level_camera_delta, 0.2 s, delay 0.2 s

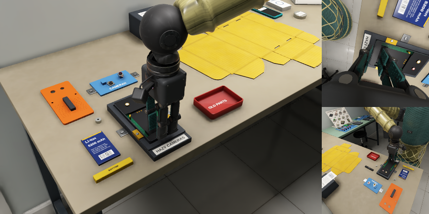R 8 486 521, 0 100 0, -58 0 81, 25. Base. Camera 536, 1 64 77, 100 -1 0

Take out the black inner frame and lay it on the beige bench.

R500510500 B500500500
